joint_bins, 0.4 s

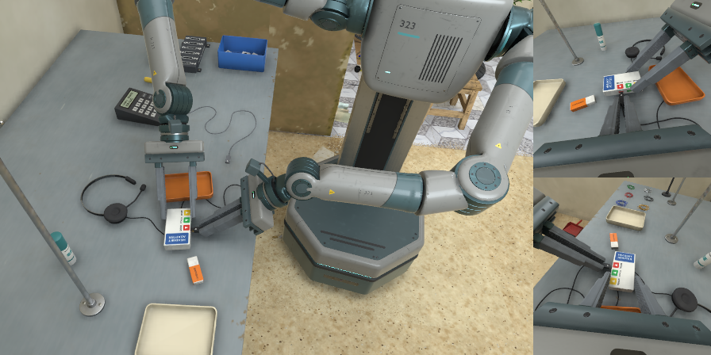R joints -38 108 4 115 48 -11 -132, 594 -470 29, 65 25 -72, 36 -93 0, 55. L joints 71 -11 -89 72 53 -39 -157, 608 -396 21, 28 -74 -62, -94 -35 0, 11. Torso joints 562. Camera 1069 -171 772, -65 -13 -75, -26 96 6

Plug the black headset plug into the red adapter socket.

129 138 119 127 135 143 125 90 133 123 121 119 135 135 128 0 128
